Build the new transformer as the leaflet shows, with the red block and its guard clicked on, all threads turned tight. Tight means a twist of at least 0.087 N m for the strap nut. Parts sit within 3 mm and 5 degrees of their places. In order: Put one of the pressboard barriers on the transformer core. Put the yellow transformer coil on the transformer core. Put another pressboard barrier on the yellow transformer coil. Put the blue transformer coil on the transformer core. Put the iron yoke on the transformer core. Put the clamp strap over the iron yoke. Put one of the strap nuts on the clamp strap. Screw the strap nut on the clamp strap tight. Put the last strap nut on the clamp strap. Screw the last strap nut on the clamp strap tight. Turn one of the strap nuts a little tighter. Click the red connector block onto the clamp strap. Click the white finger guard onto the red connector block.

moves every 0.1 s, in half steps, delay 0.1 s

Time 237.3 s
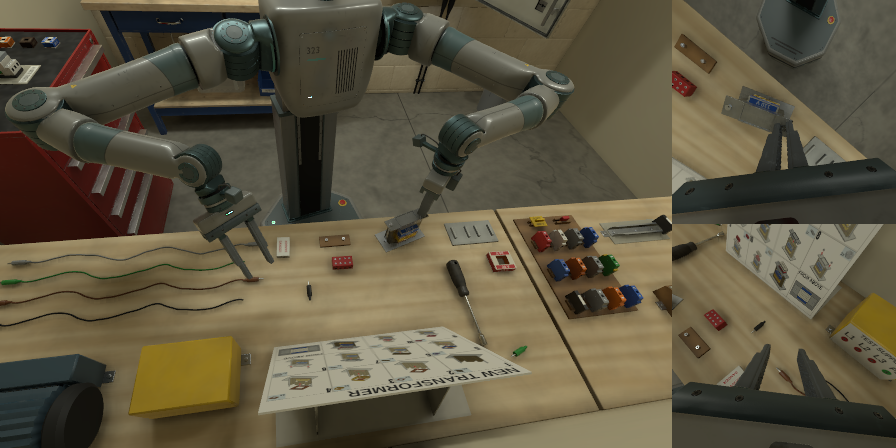C555 R469668333539582458427500431050e362609387 L576671383500600500564500577009e645607433

L501498501497650500500
L501498501500650500500
L501498501500650500500
L501498501500642500500
L501498501499602499500
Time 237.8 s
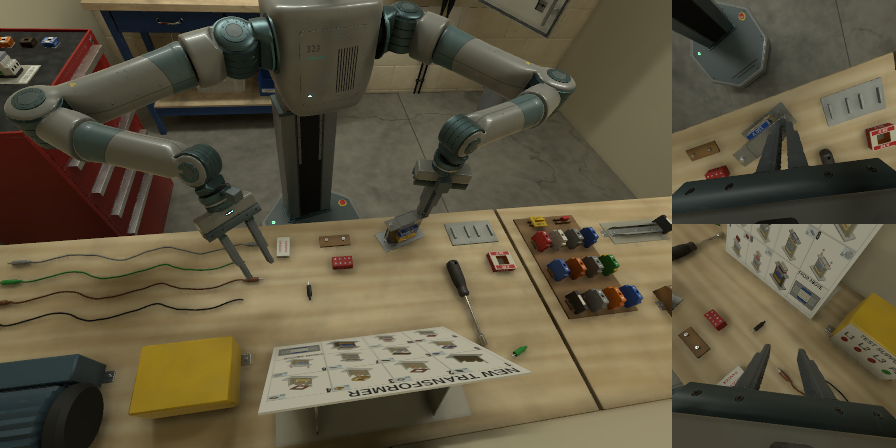C555 R469668333539582458427500431050e362608387 L576671383500600500598501483009e645606433

L501498501499558499500
hold
hold
hold
hold
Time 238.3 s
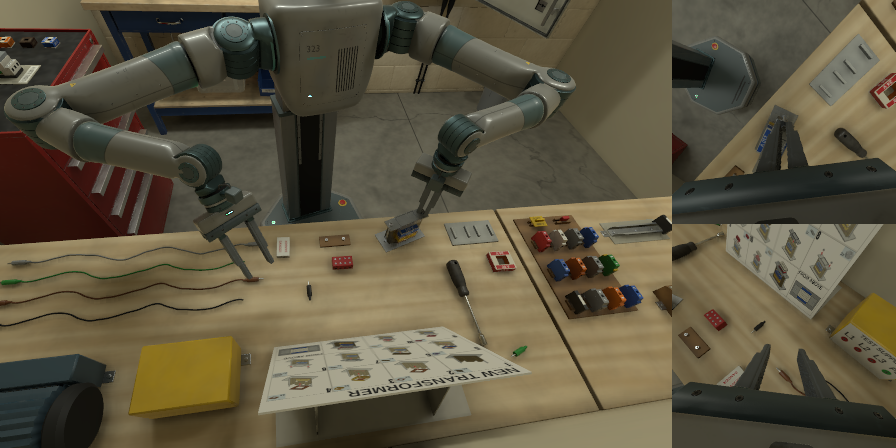C555 R469668333539582458427500431050e362608387 L576671383500600500586500450009e645605433

L501498501499500501505
hold
hold
hold
L501500504500476500500
L501500504500432500500e499498499
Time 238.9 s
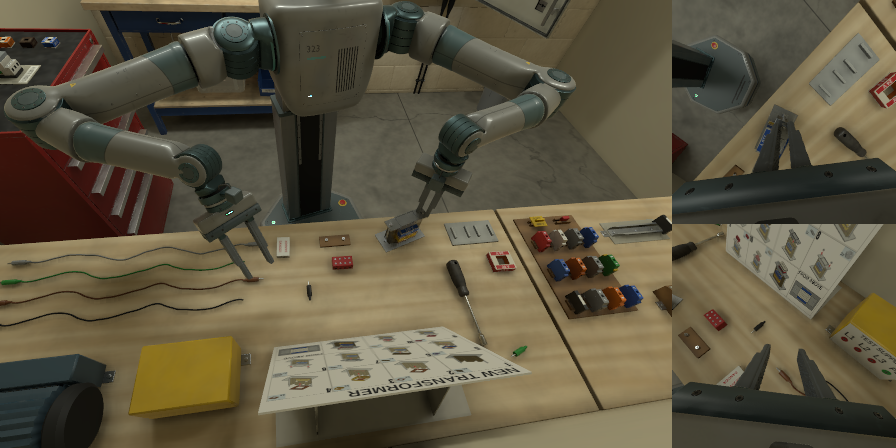C555 R469668333539582458427500431050e362608387 L576671383500600500586500449014e645605433

L500500503500390500500
L500498503500366500500
L500498503500358500500
L500498503500356500500
L501498504500356500500
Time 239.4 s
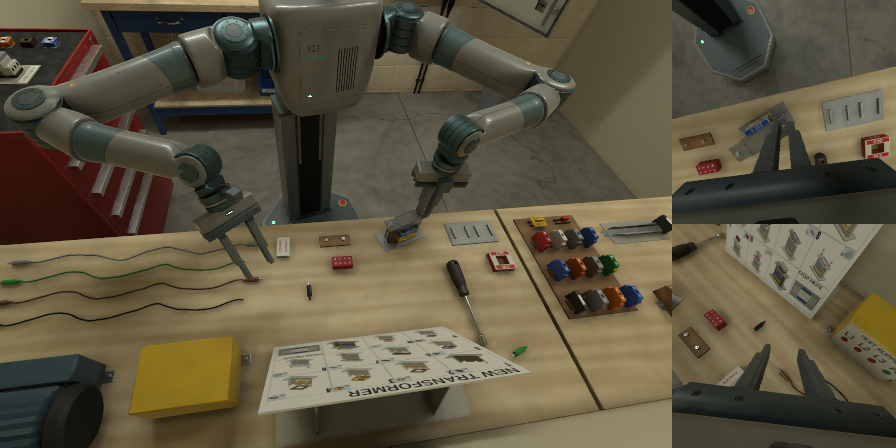C555 R469668333539582458427500431050e362608387 L576671383500600500599500515014e645606433

L500500503500356500500e499506499
L501500501500354500500
L501498501499354501500
L501498501499354501500
L503498503499354501500e503502503
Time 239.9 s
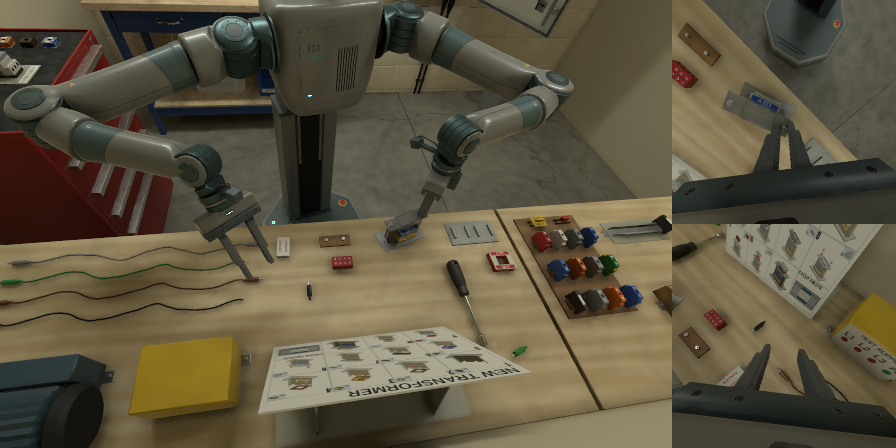C555 R469668333539582458427500431050e362608387 L576671383500600500539500592014e644607433

L501498504500356500500
L501498504500356500500
L500498503500356500500
L500498503500354500500
L501500501500354500500
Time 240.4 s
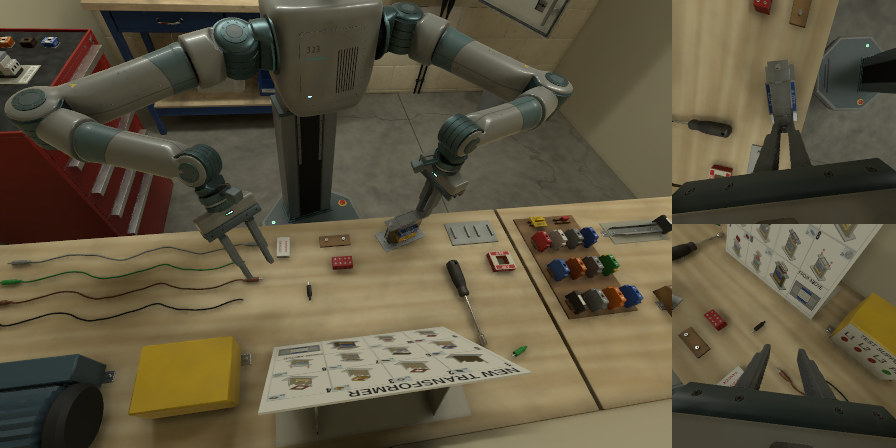C555 R469668333539582458427500431050e362608387 L576671383500600500443500582014e644608433

L501498501499354501500
L501500501499354501500e500508503
L500498503499354501500
L501498504500372500500
L501500504500402500500
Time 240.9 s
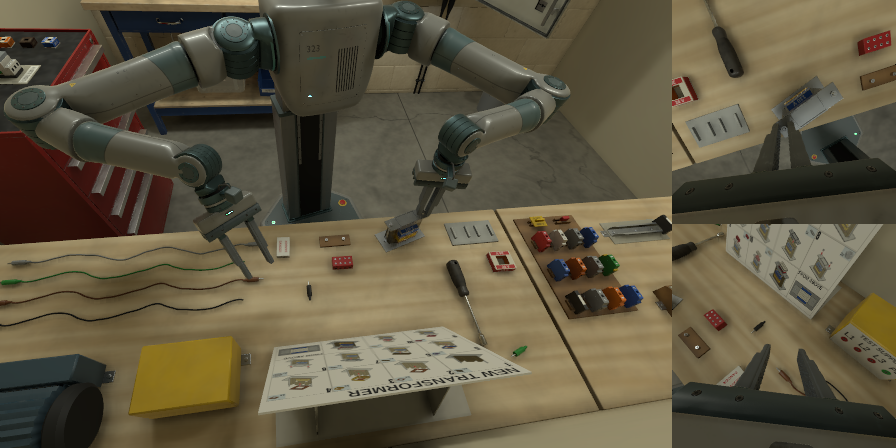C555 R469668333539582458427500431050e362608387 L576671383500600500400500494014e644610433

L501500501500440500500
L501498501500470500500
L501498501500488500500
hold
L500498503500500500493
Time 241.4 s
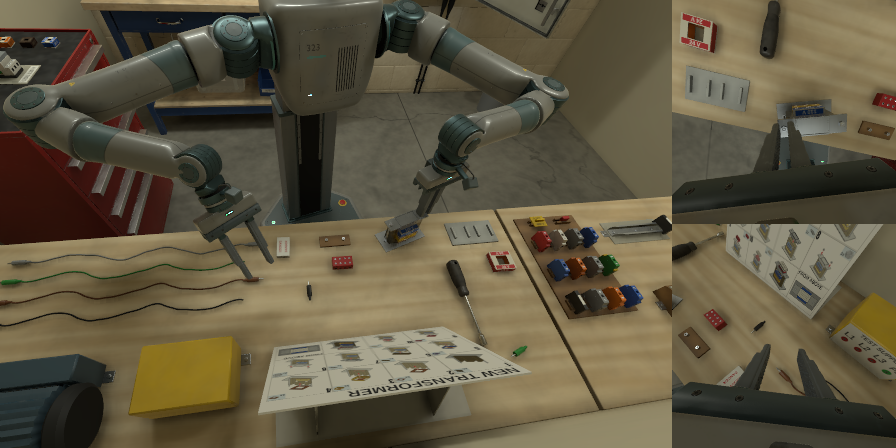C555 R469668333539582458427500431050e362608387 L576671383500600500413500451014e644611433

L500498503500500500500
hold
hold
L501498504500524500500
L501498504500570500500
L501498504500612500500e501490499
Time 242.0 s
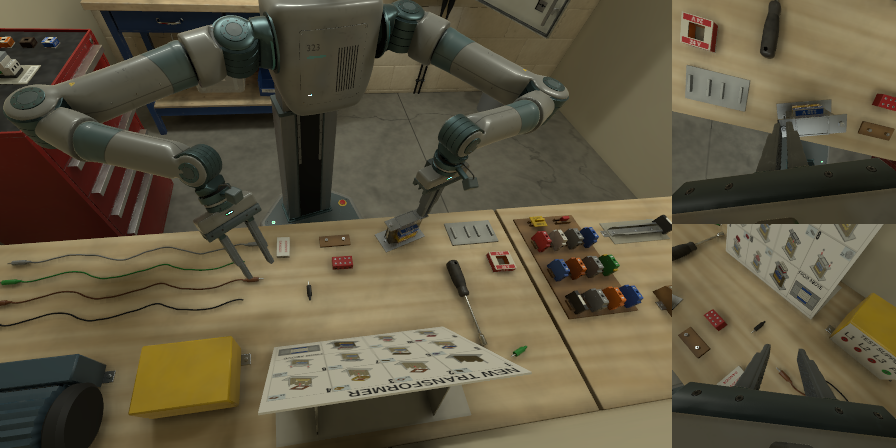C555 R469668333539582458427500431050e362608387 L576671383500600500412500452009e644611433

L501498504500638500500
L501498504500646500500
L501498504500648500500
L501498504500648500500
L501498504500650500500e499492499
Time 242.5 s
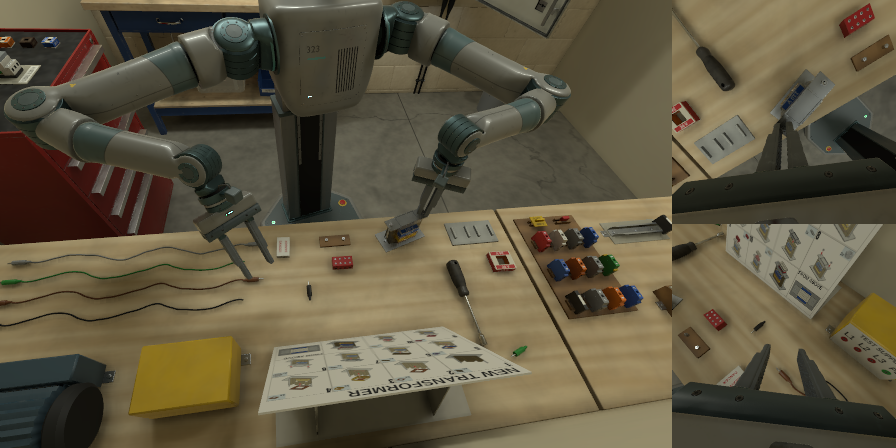C555 R469668333539582458427500431050e362608387 L576671383500600500407500538009e644609433

L503498503500650500500
L503498503500650500500
L503498503500650500500
L503498503500650500500
L503498503500650500500e501488499
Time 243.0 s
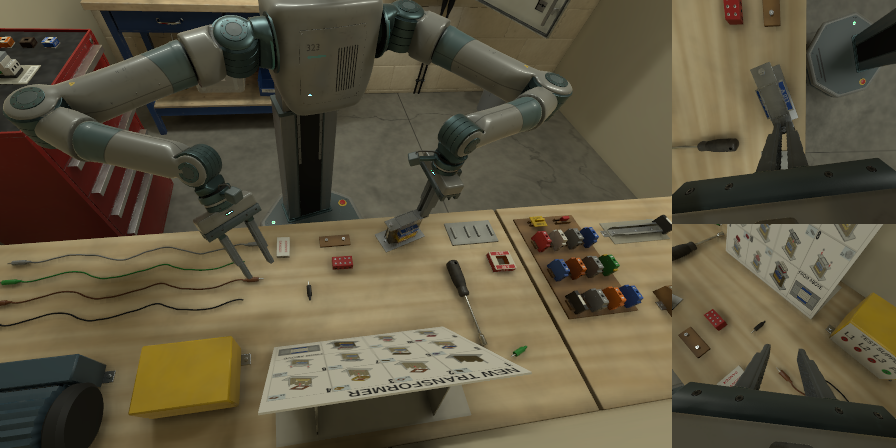C555 R469668333539582458427500431050e362607387 L576671383500600500486500599009e645608433

L503498503500648500500
L503498503499648499500
L501498501499650499500
L501498501499650499500
L501498501500650500500
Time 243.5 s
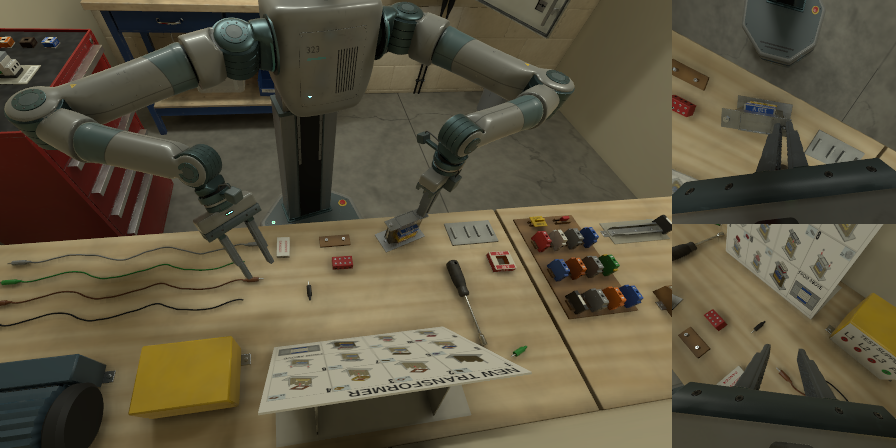C555 R469668333539582458427500431050e362608387 L576671383500600500579500562009e645606433

L501498501500650500500e497494497
L501498501500650500500
L501498501499624499500
L501498501497580500500
hold
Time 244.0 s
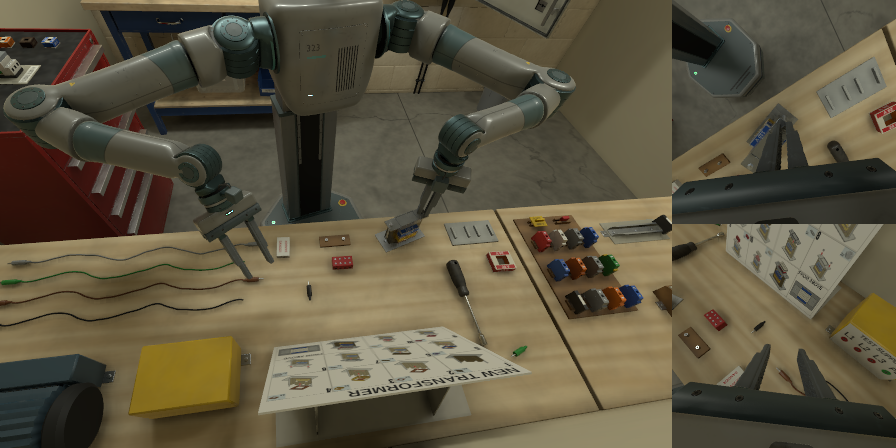C555 R469668333539582458427500431050e362608387 L576671383500600500594500465009e645605433

hold
hold
L501498501500500500500
hold
L501498501500500500505
hold
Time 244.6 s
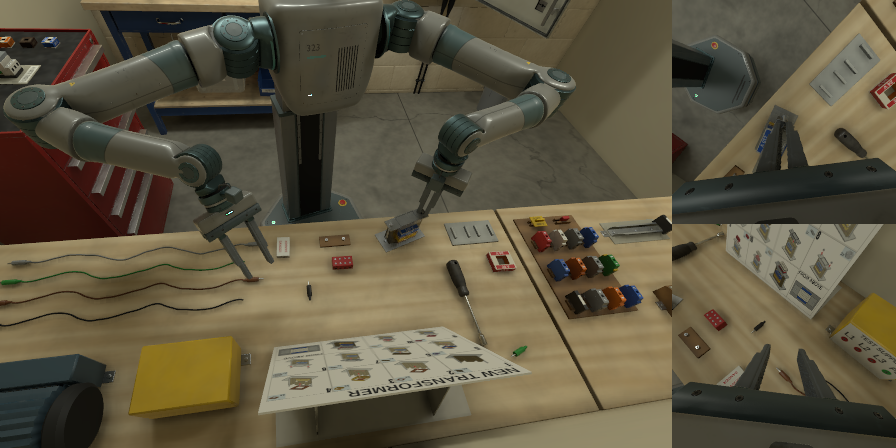C555 R469668333539582458427500431050e362608387 L576671383500600500586500450009e645605433

hold
hold
L500500503500494500500
L500500503500458500500
L500500503500418500500e497502497
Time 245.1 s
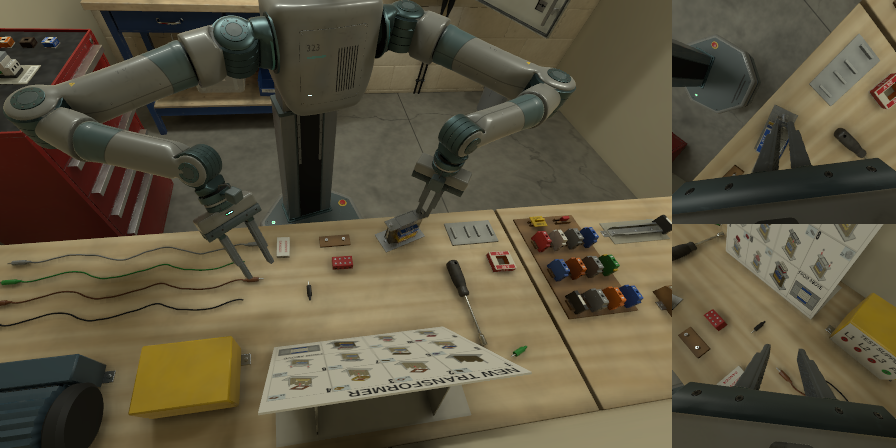C555 R469668333539582458427500431050e362608387 L576671383500600500587500451014e645605433

L500498503500384500500
L501498504500372500500
L501498504500366500500
L503498503500366500500e499504499
L501500501500364500500
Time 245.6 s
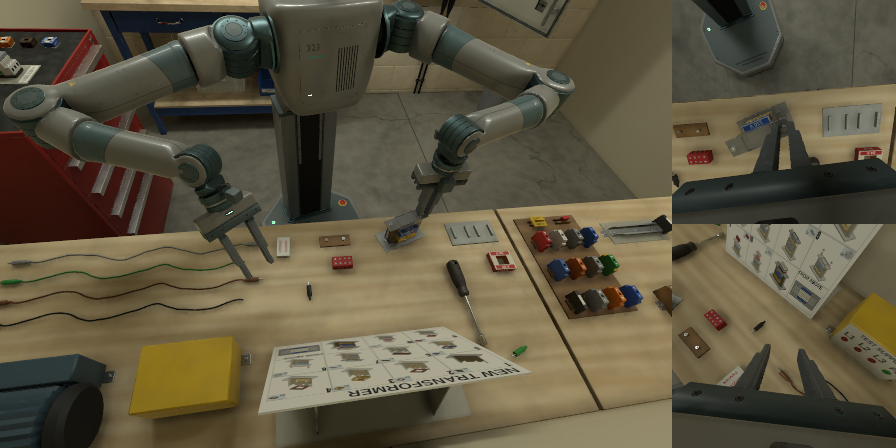C555 R469668333539582458427500431050e362608387 L576671383500600500596500528014e645606433

L501498501500366500500
L500498503499366501500
L500498503499366501500e501502501
L500498503499364501500
L501498501500364500500
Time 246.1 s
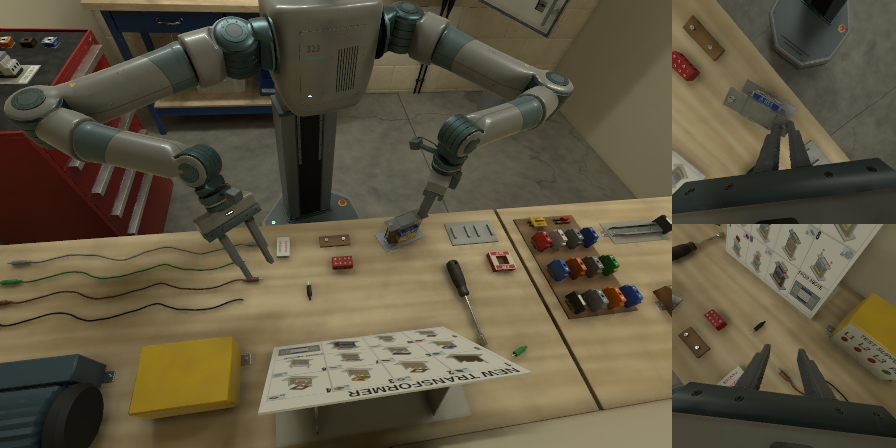C555 R469668333539582458427500431050e362608387 L576671383500600500533500594014e645607433

L501498501501366501500
L501500501501366501500
L501500504500366500500
L501498504500370500500
L501498504500394500500
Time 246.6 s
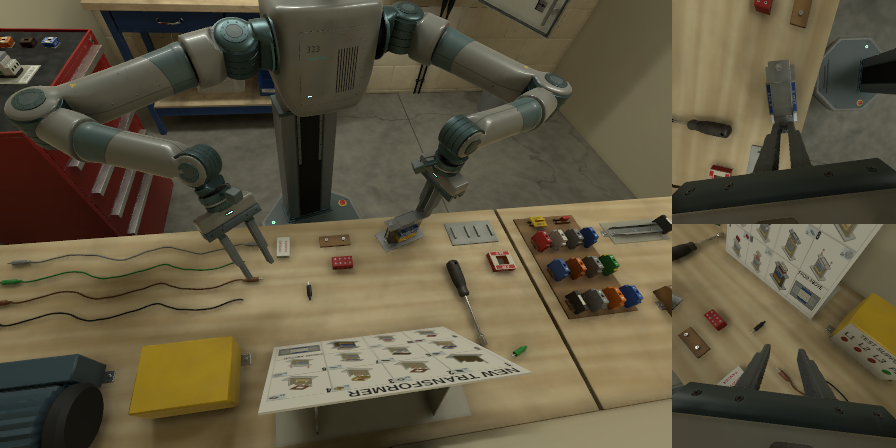C555 R469668333539582458427500431050e362608387 L576671383500600500443500582014e645608433

L500498503500424500500e499502499
L501500501500456500500
hold
hold
L500498503500498500493
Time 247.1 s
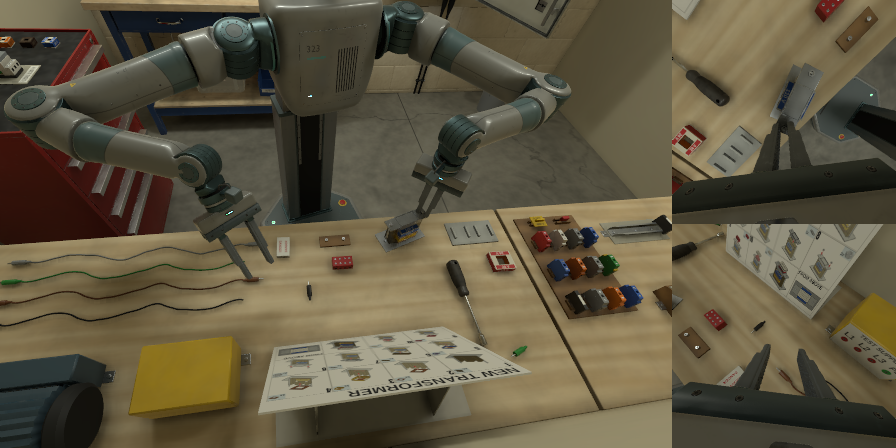C555 R469668333539582458427500431050e362608387 L576671383500600500414500550014e644609433

hold
hold
hold
L501498501499508501500
L501498501497544500500
L501498501497586500500
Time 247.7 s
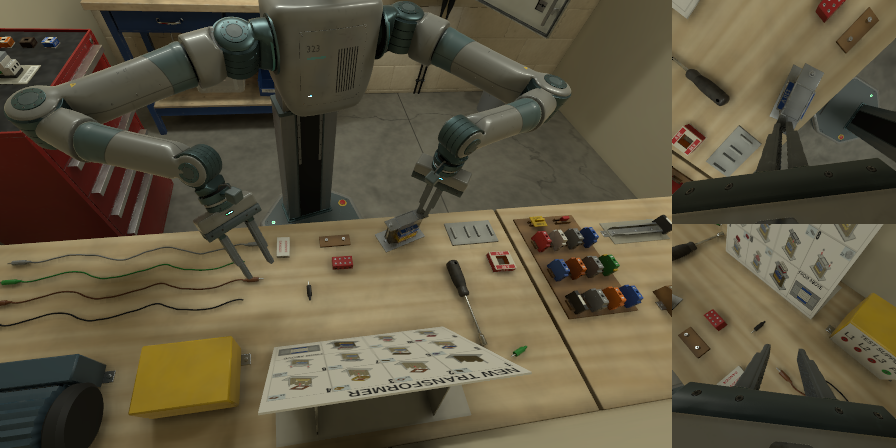C555 R469668333539582458427500431050e362608387 L576671383500600500414500551009e644609433

L501498501499618499500
L501498501500634500500
L500498503500638500500e501486499
L500498503500640500500
L501498501500638500500
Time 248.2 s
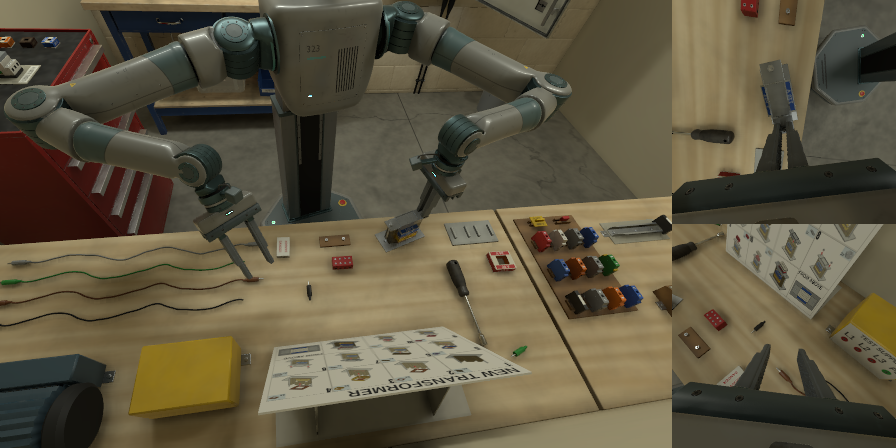C555 R469668333539582458427500431050e362608387 L576671383500600500471500596009e645608433

L501498501500638500500
L501498501500638500500
L501498501497640500500
L501498501499640499500
L501498501500640500500e499494499
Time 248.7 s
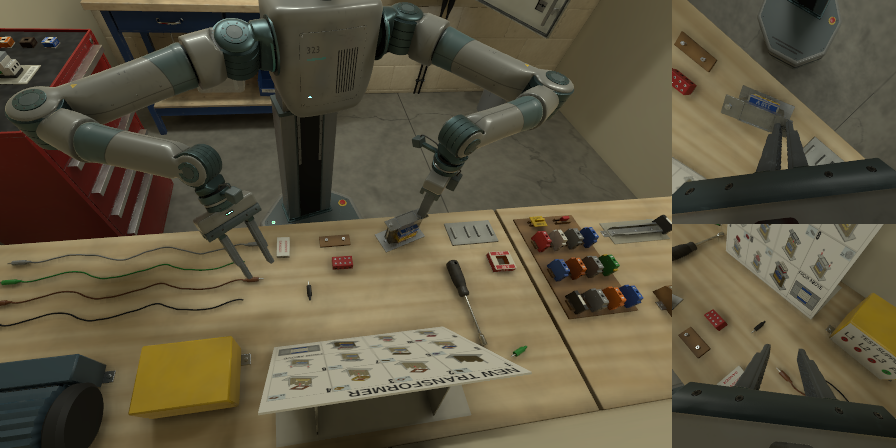C555 R469668333539582458427500431050e362609387 L576671383500600500562500578009e645607433

L501498501500640500500
L501498501500640500500
L501498501499640501500
L501498501497632500500
L501498501497596500500
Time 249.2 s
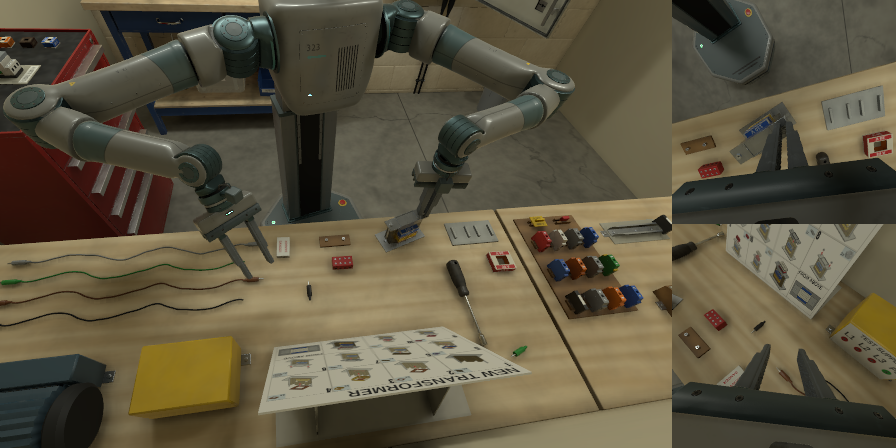C555 R469668333539582458427500431050e362608387 L576671383500600500600500491009e645606433

hold
L501498501500520500500
hold
hold
hold
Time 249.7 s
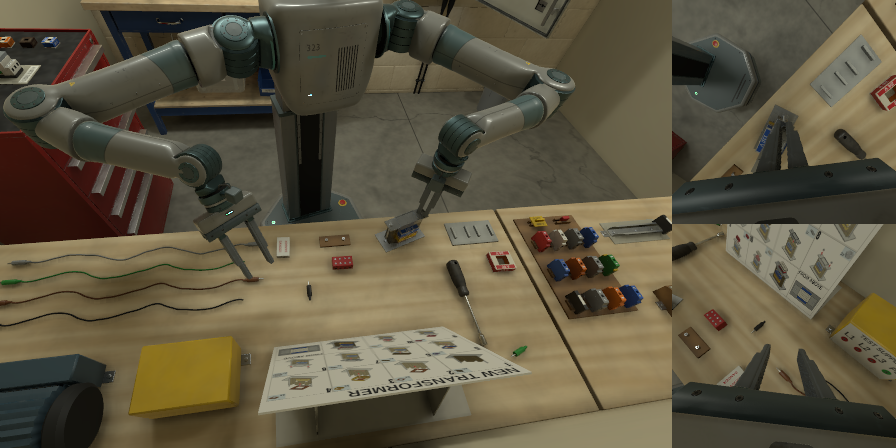C555 R469668333539582458427500431050e362608387 L576671383499600500587501451009e645606433

L500498503499500499505
hold
hold
hold
L503498503500476500500e499496499
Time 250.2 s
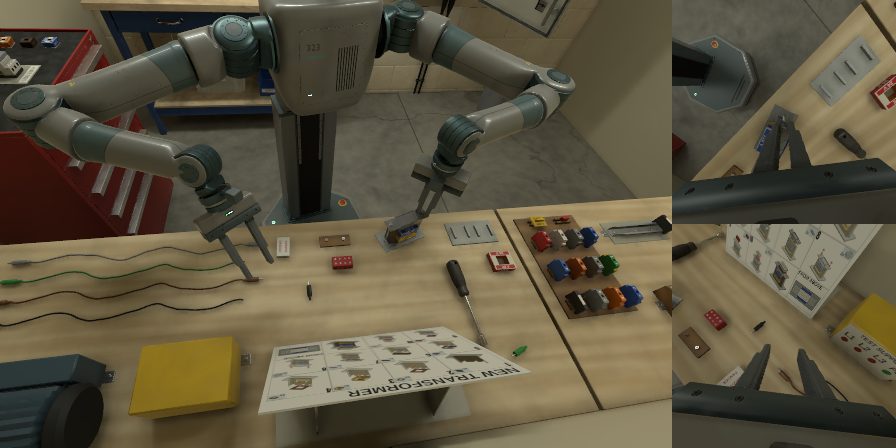C555 R469668333539582458427500431050e362608387 L576671383500600500587500451014e645606433

L503498503500436500500
L503498503500398500500
L500500503500376500500
L500500503499368501500e500504500
L500498503499366501500
